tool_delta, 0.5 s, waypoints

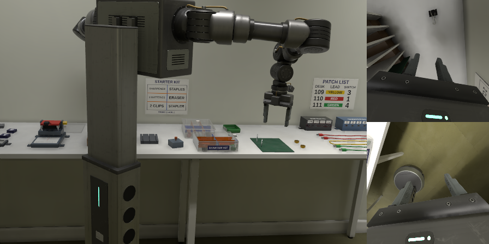R 406 398 1508, 0 100 0, 84 0 -55, 81. L -337 510 2053, 1 100 0, 45 0 89, 42. Base. Camera 1431, 1 27 96, 100 -4 0

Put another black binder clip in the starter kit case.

R501500499500500500500 L605496518500501452500 B500500500
